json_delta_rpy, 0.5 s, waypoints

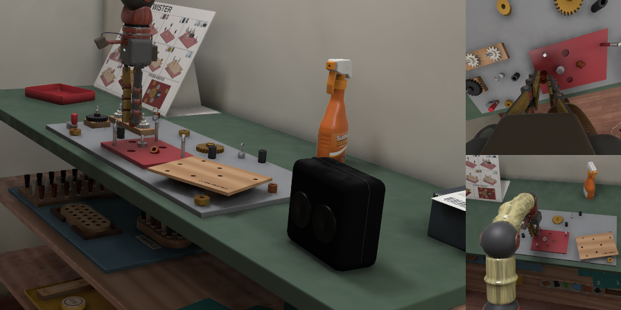R 582 142 88, -1 -1 -100, -5 -100 1, 16. Base. Camera 67 -1362 435, 44 86 -26, 89 -44 7

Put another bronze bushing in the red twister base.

{"arm": {"position": {"x": -2.0, "y": -2.0, "z": -24.6}, "rotation": {"roll": -0.1, "pitch": 0.1, "yaw": 0.0}, "grip": 0.06}, "base": {"forward": -0.2, "left": 0.1, "turn_left": 0.0}}
